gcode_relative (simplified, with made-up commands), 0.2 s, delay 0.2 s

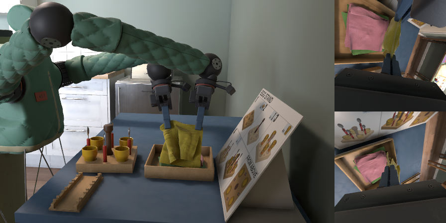R 882 -286 149, -8 -44 -89, 12 -89 43, 3. L 783 -298 148, 26 -49 -83, 11 -84 53, 2. Base. Camera 993 -1276 419, -21 95 -22, 98 22 2

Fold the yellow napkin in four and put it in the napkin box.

T1 G91 G1 X1.4 Y-13.8 Z-0.9 A3.8 B0.4 C-0.1 S5.8
T2 G91 G1 X1.6 Y-13.3 Z-1.5 A1.5 B0.1 C0.0 S0.0
